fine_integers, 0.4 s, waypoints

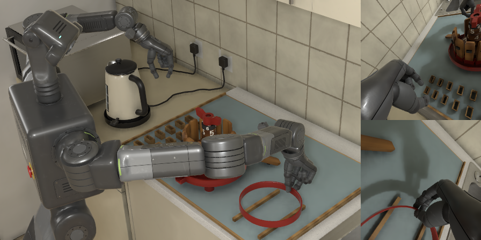R 593 -221 59, -30 -9 -95, 91 27 -32, 0, tips 15 40 124, 24 52 125, 6 53 125, -10 41 58, -22 41 52. L 420 316 236, -7 -16 -98, -91 41 0, 12, tips 15 -28 124, 15 -66 126, 6 -43 74, -10 -40 66, -22 -39 60. Base. Camera -188 -1380 1186, 31 79 -53, 91 -40 -7
59299,-22110,5927,-17454,-23440,3794,0,1515,4003,12384,2397,5216,12531,607,5290,12469,-978,4094,5761,-2152,4134,5239,42042,31592,23612,16222,-25119,1412,1216,1504,-2765,12410,1506,-6640,12554,587,-4323,7402,-1008,-4032,6573,-2176,-3874,5953,0,0,0

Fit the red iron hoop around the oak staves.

59276,-22121,7632,-17419,-23392,3888,0,2123,7968,9940,1871,3169,11478,428,3464,11351,-987,4120,5699,-2152,4234,5039,42033,31590,23612,16221,-25123,1423,1202,1514,-2689,12410,1470,-6614,12547,572,-4340,7431,-1020,-4008,6545,-2103,-3949,5870,-7,-9,-2
